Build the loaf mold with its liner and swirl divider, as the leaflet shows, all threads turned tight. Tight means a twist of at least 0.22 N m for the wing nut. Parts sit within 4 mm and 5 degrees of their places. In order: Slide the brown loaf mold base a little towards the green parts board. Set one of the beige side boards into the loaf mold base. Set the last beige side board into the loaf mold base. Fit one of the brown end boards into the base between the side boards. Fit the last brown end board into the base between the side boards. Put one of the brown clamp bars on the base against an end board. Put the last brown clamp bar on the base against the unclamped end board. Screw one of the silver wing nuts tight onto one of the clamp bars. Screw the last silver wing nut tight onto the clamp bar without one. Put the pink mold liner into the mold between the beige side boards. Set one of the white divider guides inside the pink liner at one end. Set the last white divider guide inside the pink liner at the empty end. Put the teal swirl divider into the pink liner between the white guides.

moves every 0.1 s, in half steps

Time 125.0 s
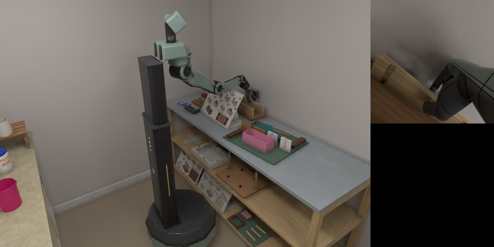C529 R635750804509599493590495544012t520534648i520579650m508553589r486548579e545687730

R499438484
R496436470500498502500
R496452448498496502500
R496470429498496500500
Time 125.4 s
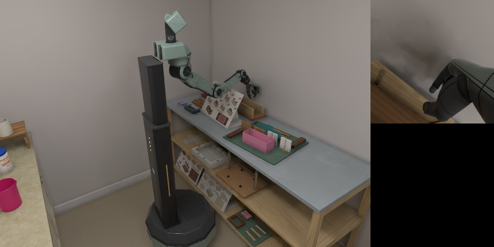C529 R634737798509599493589495545013t520533648i520578650m508552589r486548579e543694725

R495478417498496500500
R494480405498494502500
R492482397496492502500
R491484393496494502500
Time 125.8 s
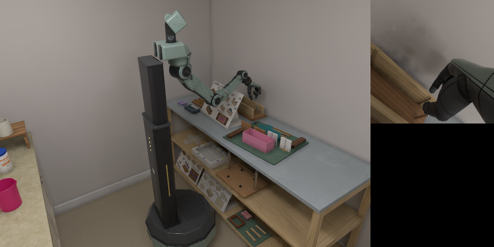C529 R633733778510599492587495549013t520533648i520578650m508552590r486548579e540706713

R489486395496494502500
R486488401496494502500
R486490407498494504500
R485494416498496502500
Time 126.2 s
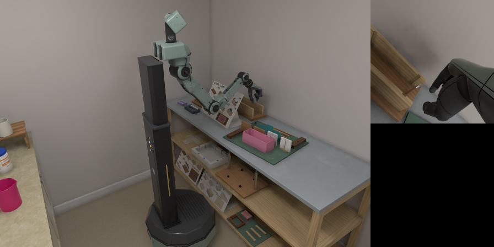C529 R629730756510599492584496553013t520533648i520578650m508552590r486548579e536714701

R482498426498496502500
R479500436496496502500
R477502442
R472504446498498500500
